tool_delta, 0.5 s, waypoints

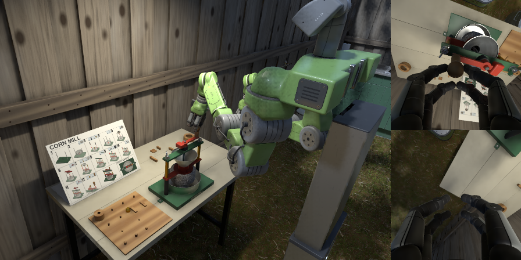R 321 642 1372, 2 99 14, -99 0 12, 19, tips 18 -18 146, 18 18 146, -18 18 146, -18 -18 146. L 39 608 1215, -18 98 10, -43 1 -90, 26, tips 18 20 147, 18 -22 146, -18 -7 142, -18 9 142. Base. Camera 932, 3 46 89, 100 -7 0

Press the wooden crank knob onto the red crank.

R500500500500500500501t500500500i500500500m500500500r500500500 L496500492500500500484t500480491i500527489m500511495r500488494 B500500500
